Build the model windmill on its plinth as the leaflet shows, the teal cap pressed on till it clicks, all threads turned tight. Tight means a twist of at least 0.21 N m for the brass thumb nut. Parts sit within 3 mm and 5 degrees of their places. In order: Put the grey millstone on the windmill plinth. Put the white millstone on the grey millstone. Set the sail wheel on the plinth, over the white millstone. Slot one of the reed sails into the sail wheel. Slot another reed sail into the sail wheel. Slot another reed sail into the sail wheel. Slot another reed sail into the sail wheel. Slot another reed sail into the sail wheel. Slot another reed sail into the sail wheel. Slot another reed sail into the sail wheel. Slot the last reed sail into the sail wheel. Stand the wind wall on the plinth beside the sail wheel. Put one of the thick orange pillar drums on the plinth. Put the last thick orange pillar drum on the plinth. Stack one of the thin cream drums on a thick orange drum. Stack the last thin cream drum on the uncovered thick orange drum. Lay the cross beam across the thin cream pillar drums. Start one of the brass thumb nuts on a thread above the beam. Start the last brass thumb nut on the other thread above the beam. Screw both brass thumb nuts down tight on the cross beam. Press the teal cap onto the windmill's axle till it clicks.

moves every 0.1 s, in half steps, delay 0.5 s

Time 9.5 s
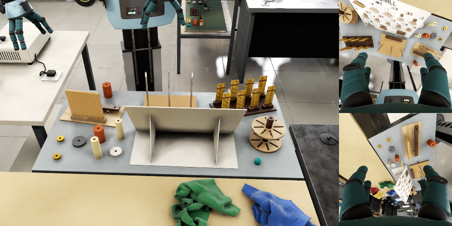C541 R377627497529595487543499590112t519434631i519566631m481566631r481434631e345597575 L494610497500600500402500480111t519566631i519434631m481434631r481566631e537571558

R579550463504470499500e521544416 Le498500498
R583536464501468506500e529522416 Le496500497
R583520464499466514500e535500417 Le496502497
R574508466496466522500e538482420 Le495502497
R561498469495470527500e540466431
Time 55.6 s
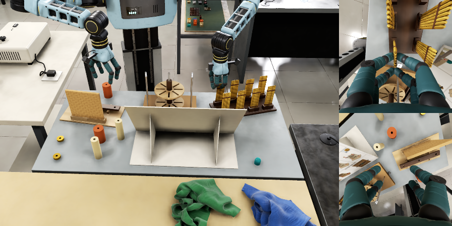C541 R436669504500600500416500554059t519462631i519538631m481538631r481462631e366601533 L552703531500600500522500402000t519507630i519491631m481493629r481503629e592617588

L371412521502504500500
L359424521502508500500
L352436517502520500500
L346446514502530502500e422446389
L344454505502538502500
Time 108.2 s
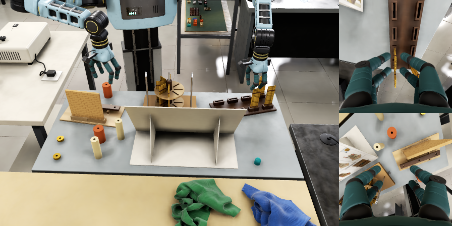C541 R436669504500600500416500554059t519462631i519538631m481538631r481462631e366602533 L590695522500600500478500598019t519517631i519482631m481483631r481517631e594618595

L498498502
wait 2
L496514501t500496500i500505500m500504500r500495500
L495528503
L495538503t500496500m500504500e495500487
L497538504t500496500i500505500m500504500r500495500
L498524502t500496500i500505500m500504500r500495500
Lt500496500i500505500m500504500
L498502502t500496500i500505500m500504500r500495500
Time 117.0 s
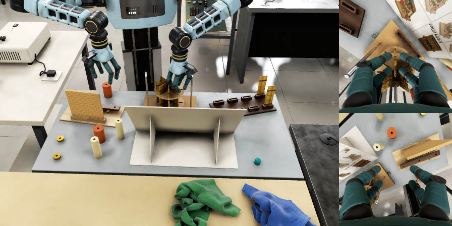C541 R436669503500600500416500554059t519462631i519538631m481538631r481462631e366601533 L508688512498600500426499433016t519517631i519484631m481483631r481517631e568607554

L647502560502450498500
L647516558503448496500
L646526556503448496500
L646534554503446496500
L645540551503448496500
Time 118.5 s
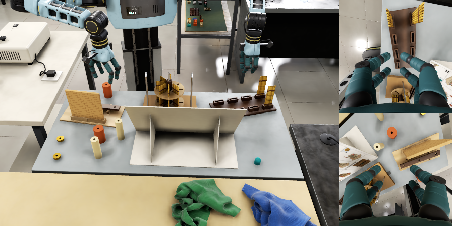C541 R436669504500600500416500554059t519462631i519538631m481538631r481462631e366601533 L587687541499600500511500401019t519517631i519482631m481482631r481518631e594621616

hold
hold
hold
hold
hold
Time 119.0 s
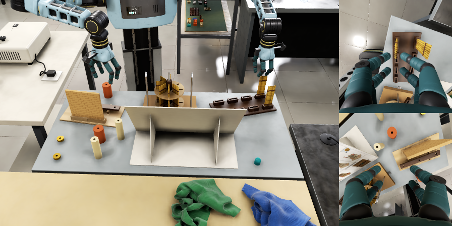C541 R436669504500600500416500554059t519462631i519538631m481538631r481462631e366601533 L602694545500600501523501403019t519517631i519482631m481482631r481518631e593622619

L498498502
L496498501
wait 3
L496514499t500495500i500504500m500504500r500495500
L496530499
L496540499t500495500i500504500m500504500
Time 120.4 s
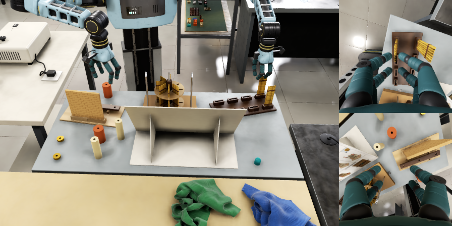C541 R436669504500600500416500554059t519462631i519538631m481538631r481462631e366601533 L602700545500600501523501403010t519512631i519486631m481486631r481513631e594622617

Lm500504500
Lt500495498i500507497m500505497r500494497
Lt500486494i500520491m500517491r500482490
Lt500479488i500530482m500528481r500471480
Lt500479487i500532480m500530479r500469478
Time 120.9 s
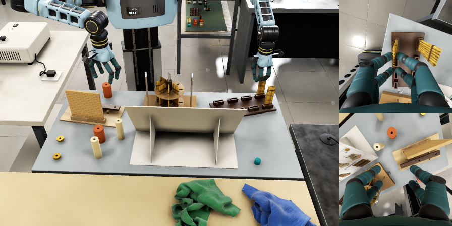C541 R436669504500600500416500554059t519462631i519538631m481538631r481462631e366601533 L602702545500600501523501403004t519508631i519488631m481491631r481506631e594622616

hold
hold
L500476502i500532479
L496454501
L480436500
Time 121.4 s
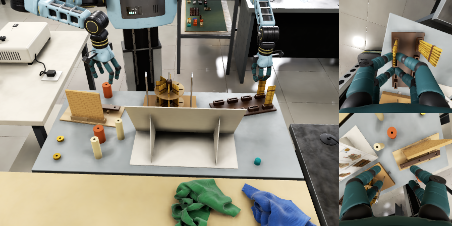C541 R436669504500600500416500554059t519462631i519538631m481538631r481462631e366601533 L602703545500600501523501403000t519506630i519490630m481494630r481504630e594622616

L458430498
L422430493
L390432488500504502500
L370440486500526502500
L366448485500552502500
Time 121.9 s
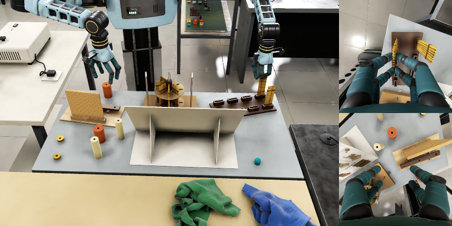C541 R436669503500600500416500554059t519462631i519538631m481538631r481462631e366601533 L602698545500600500523500403000t519505630i519490630m481494630r481504630e594622618

L376458487502576500500
L388466490502590500500
L400472490502596502500
L408474492502598502500
L414476491502598502500
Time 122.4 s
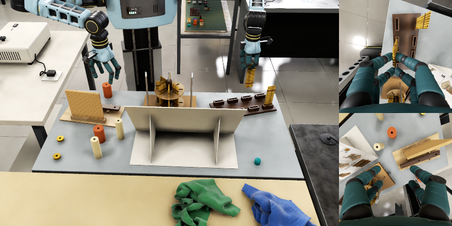C541 R436669504500600500416500554059t519462631i519538631m481538631r481462631e366601533 L582684542500600499515499401000t519505630i519490630m481494630r481504630e593621619

Re500500500 L416476493500598502500e497472442
L418478492500596502500
L420478492500596502500
L422480494500596502500
L420480494500596502500
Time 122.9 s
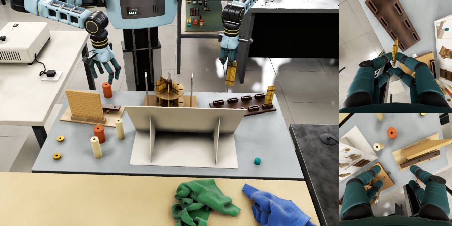C541 R436669504500600500416500554059t519462631i519538631m481538631r481462631e366601533 L560677540501600500451501413000t519505630i519490630m481494630r481504630e594618609

L420478492500596500500
L416478491500596500500e473468423
L414478491500598502500t500481489e468468424
L408476492502596502500e463468421
L402474491502594502500e455468418
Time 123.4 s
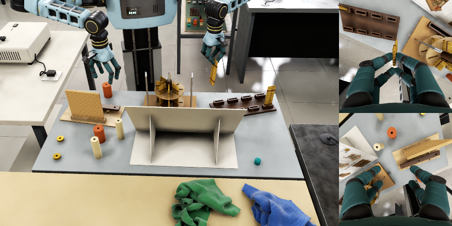C541 R436669504500600500416500554059t519462631i519538631m481538631r481462631e366601533 L541672537501600500403501475000t519505630i519490630m481494630r481504630e593611593

L400474490500588502500
L410476492500570502500
L429484496500550502500
L458496498500528502500
L482510500
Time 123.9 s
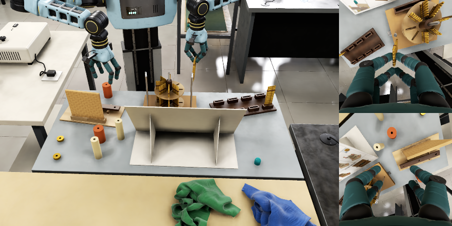C541 R436669504500600500416500554059t519462631i519538631m481538631r481462631e366601533 L524668535501600500408501539000t519505630i519490630m481494630r481504630e588606580

L496516501
L502516502
L502512502
L500510502
L500508502
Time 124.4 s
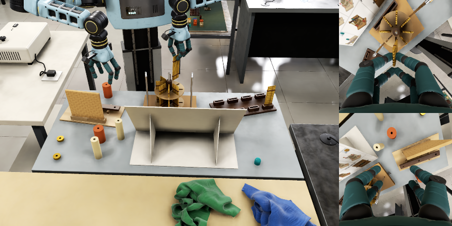C541 R436669503500600500416500554059t519462631i519538631m481538631r481462631e366601533 L508665533501600500433500574000t519505630i519490630m481494630r481504630e577601565

L500508502
hold
L500504502i500533478
hold
hold
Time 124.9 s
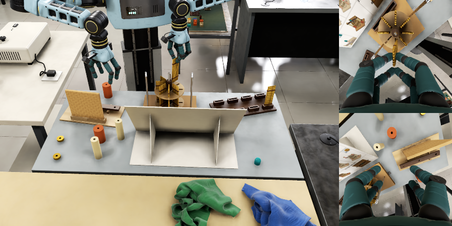C541 R436669503500600500416500554059t519462631i519538631m481538631r481462631e366601533 L509668533500600500433500574000t519505630i519490630m481494630r481504630e578602564

hold
hold
hold
L502500502
L504500503
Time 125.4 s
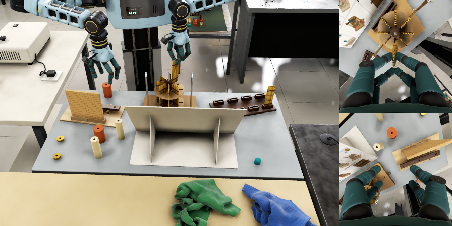C541 R436669503500600500416500554059t519462631i519538631m481538631r481462631e366601533 L508669533500600500433500574000t519505630i519490630m481494630r481504630e577603564

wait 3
L501502504496502497500
L501504506493502495500
L500504508491504492500
L498504508491504492500
L499506506
L499508504
L502510502
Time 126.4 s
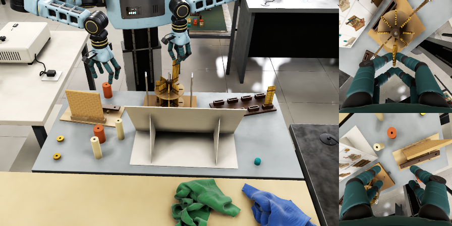C541 R436669503500600500416500554059t519462631i519538631m481538631r481462631e366601533 L509669533501600499433501574000t519505630i519490630m481494630r481504630e578603564

L502510502
L502514502
L500520502t499482490
L500530502
L500540502
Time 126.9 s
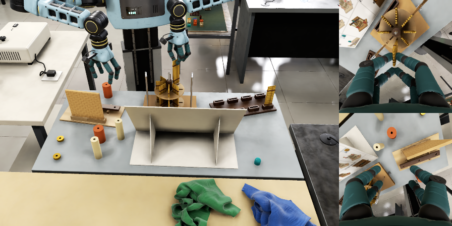C541 R436669504500600500416500554059t519462631i519538631m481538631r481462631e366601533 L509670534505600495435507575000t519505630i519490630m481494630r481504630e577602564

L500556502e496516489
L502570502
L501570504
L501562504
L502546502
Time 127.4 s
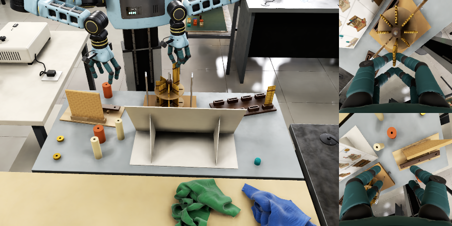C541 R436669504500600500416500554059t519462631i519538631m481538631r481462631e366601533 L509674534505600495435507575000t518506630i519490630m481494630r481504630e577604563

L500532502
L500518502
hold
hold
hold
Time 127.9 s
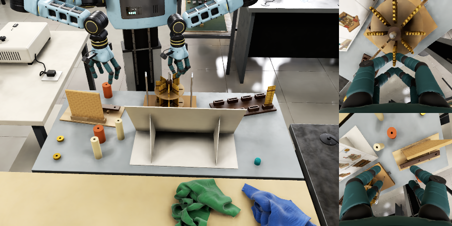C541 R436669503500600500416500554059t519462631i519538631m481538631r481462631e366601533 L509688534505600495435507575000t518506630i519490630m481494630r481504630e575609560

L502498502t500486493i500526485m500523486r500477485
L502496502t500495498i500510496m500508496r500491496
L502494502t500501500i500499500m500499500r500501500
L500490502t500503500i500497500m500497500r500503500
L500474502500498500500t500504500i500495500m500496500r500505500
L504460503500494500500t500510500i500491500m500492500r500510500
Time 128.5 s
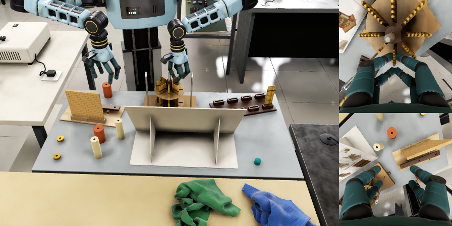C541 R436669503500600500416500554059t519462631i519538631m481538631r481462631e366601533 L509692534505600495435507575000t518506630i519490630m481494630r481504630e575611559

L523450507500480500500i500493500r500510500
L547450511500462500500t500506500i500498500
L579460514502440500500m500497500
L605472515502424502500
L618486513502414502500
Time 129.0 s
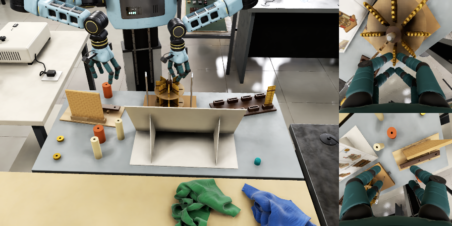C541 R436669503500600500416500554059t519462631i519538631m481538631r481462631e366601533 L509690534505600495434507575006t518509631i519487631m481491630r481507631e575611559

L618496509502408502500e549512602
L615504507502406500500e538518593
L610506502502406500500e528520583
L606510499502406500500
L605512496500408500500
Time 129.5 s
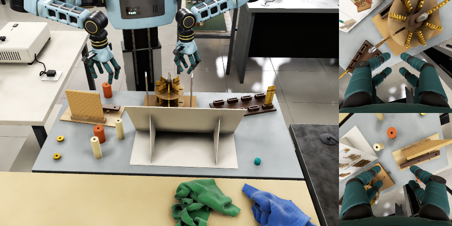C541 R436669503501600500416500554059t519462631i519538631m481538631r481462631e366601533 L520681536505600496414506551019t518518631i519482631m481483630r481517631e584608571

L603514494500408500500
L604516492500406500500
L604518490498406500500
L607518487498406500500
L609520485498408498500
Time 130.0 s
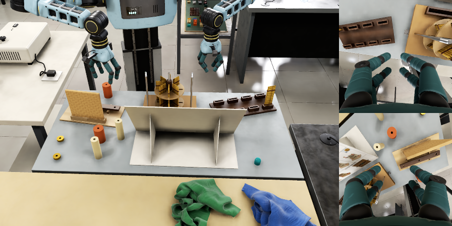C541 R436669504501600500416500554059t519462631i519538631m481538631r481462631e366601533 L545681536503600501401503485019t518518631i519482631m481483630r481517631e593613593

L611522484498408498500
L616526480498408498500
L621528477498408500500
L624528474496416499500
Re502500498 L619528475496426497500e498494467
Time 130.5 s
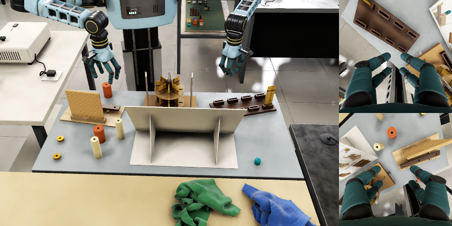C541 R436669504500600500416500554059t519462631i519538631m481538631r481462631e366601533 L567685534501600502433502426019t518518631i519482631m481483630r481517631e594617603

L598524479497444495500
L573516484499462496500
L540512492499480496500
L517510497
hold
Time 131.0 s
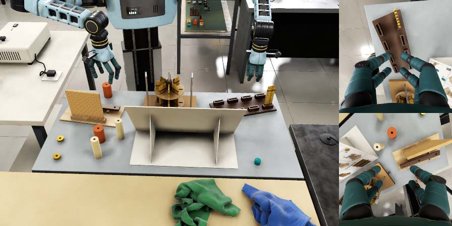C541 R436669504500600500416500554059t519462631i519538631m481538631r481462631e366601533 L592690529498600501494501400019t518518631i519482631m481483630r481517631e594618603

hold
L500500502
hold
hold
hold
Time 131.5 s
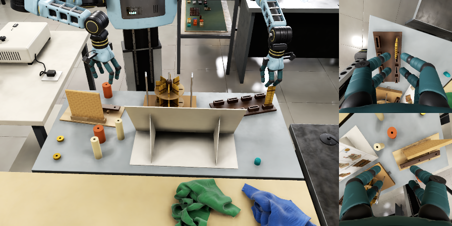C541 R436669504500600500416500554059t519462631i519538631m481538631r481462631e366601533 L607695526499600500522501402019t518518631i519482631m481483630r481517631e594617598

L498498502
hold
L496496501
hold
L496498501
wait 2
L496514499500498500500t500496500i500504500m500503500r500496500
L496528497
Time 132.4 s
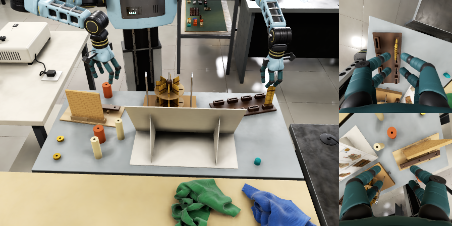C541 R436669504500600500416500554059t519462631i519538631m481538631r481462631e366601533 L607695526500600500522500402019t518518631i519482631m481483630r481517631e594618598

L496538497t500496500i500504500m500503500
L498538500t500496500i500504500m500503500r500496500
L498524502t500496500i500504500m500503500r500496500
L497512504t500496500i500504500m500503500
Lt500496500i500504500m500503500r500496500
Lt500496500i500504500m500503500r500496500
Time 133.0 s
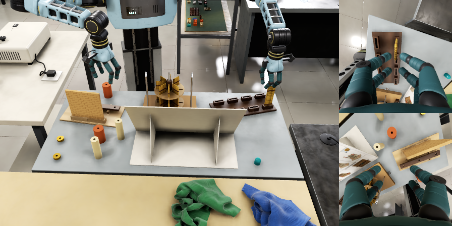C541 R436669504500600500416500554059t519462631i519538631m481538631r481462631e366601533 L606697525500600500523500403014t518515631i519485631m481485630r481515631e594618597

Lt500501500i500499500m500503500
Lm500498501r500496501
Lt500495498i500508497m500505498r500495498
Lt500486494i500521490m500517491r500483490
Lt500479489i500531481m500528482r500474481
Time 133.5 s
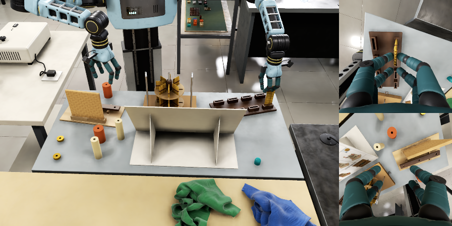C541 R436669504500600500416500554059t519462631i519538631m481538631r481462631e366601533 L606703525500600500523500403003t518509631i519490631m481489630r481509631e594619595

Lt500478488i500532479m500529481r500473480
hold
hold
R483508505500512500500t500512500i500488500m500488500r500512500 L498476502
R464516509500524500500 L496452501500504500500
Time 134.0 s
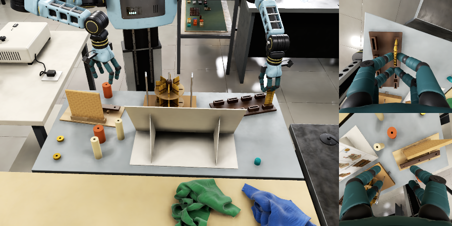C541 R436669504500600500416500554059t519462631i519538631m481538631r481462631e366601533 L606703525500600500523500403000t518508630i519492631m481493629r481503629e594619595

R440528515500546500500t500512500i500488500m500488500r500512500 L484424499500524500500
R423536519500566500500t500503500i500495499m500496500r500504500 L467408493500548500500
R416540520500580500500t500510497i500484495m500485496r500515496 L444410487500572500500
R416538520500584502500t500503499i500495499m500496499r500504499 L426420481500586500500
R421538519500586502500t500511497i500484495m500484495r500515495 L414438479502592500500
R423538517502586502500t500498502i500503502m500503502r500497502 L412450480502594500500e495480475
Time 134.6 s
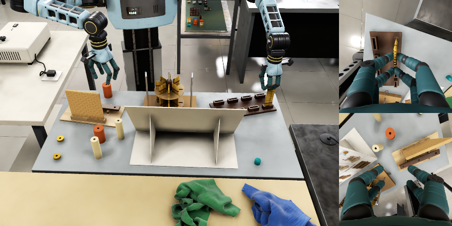C541 R434670504500600500419500559044t519471631i519531632m481531631r481470631e364602535 L606700525500600500522500403000t518507630i519492631m481493629r481503629e594618597

R421540519502586500500i500505502m500504502 L412460482502596502500e495480475
R419538518500580502500t500495502 L413468485500596502500e494482470
R429534518500562502500 L413472485500596502500e492482468
R446526516500542502500 L415474485500594500500
R467516510 L417478487500594500500
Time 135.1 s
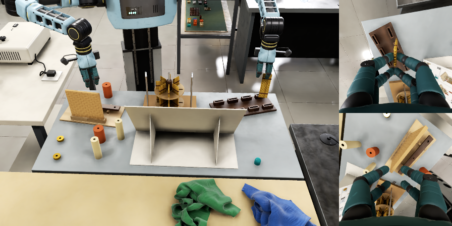C541 R416679508500600500469500595016t519483629i519515628m481516628r481484628e350613550 L593681522501600500466500406000t518507630i519492631m481493629r481503629e594615597

L419480488500594500500
R496500501500502502500 L418482490502594502500
L418482492502594502500
L417484496502594502500
L415484497500596502500
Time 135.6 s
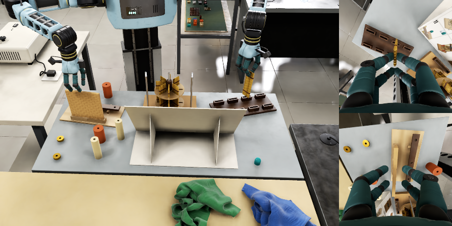C541 R402686511500600500516500599027t519478631i519521631m481522631r481478631e345619561 L576675518500600500416500446000t518507630i519492631m481493629r481503629e593612592

L414484499500596502500e482484460
L413484499500594502500e478480457
L410484502500594502500
L407486506500594500500
L404484513500594500500
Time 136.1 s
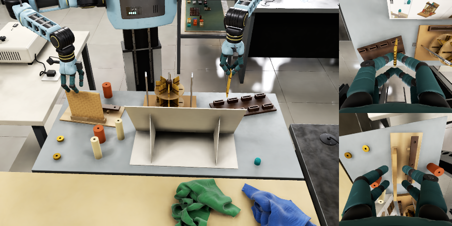C541 R400687511499600500520500598027t519478631i519522631m481522631r481478631e344620563 L558671515501600501401500514000t518507630i519492631m481493629r481503629e590609584

L398484520500594502500
L394482528500592502500e466482454
L395482536500584502500
L411484535500566502500
L434490532502546502500
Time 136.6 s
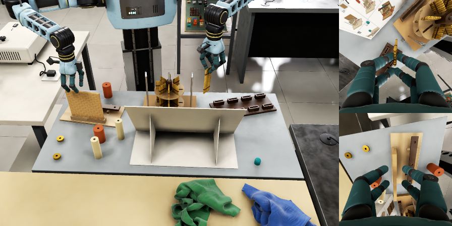C541 R400687511499600500520500598027t519478631i519522631m481522631r481478631e345620563 L539668515501600500434500575000t518507630i519492631m481493629r481503629e585606575

L463502521
L485512511500510500500
L499516506
L502516502500500502500
L502512502
